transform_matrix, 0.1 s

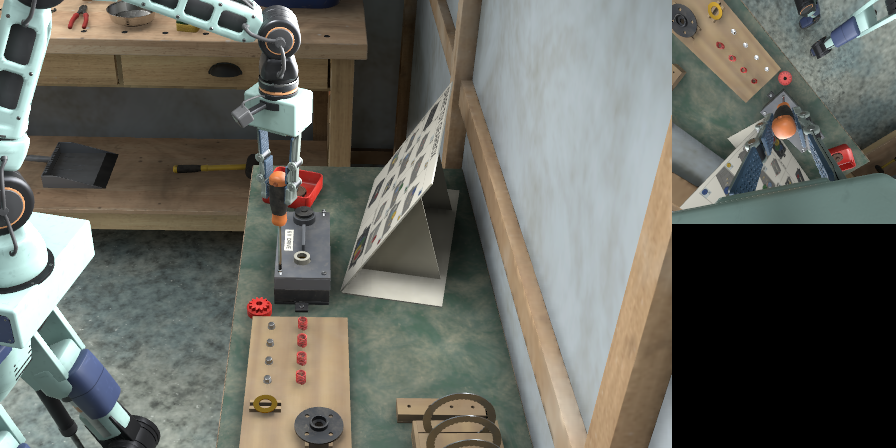R 444 199 248, -1 0 -100, -97 23 1, 32. Base. Camera 799 -1054 1051, -16 81 -56, 98 22 3
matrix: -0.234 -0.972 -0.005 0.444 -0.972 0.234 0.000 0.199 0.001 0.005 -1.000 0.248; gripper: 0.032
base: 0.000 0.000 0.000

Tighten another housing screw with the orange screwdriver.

matrix: -0.275 -0.961 -0.004 0.444 -0.961 0.275 0.000 0.199 0.001 0.004 -1.000 0.243; gripper: 0.023
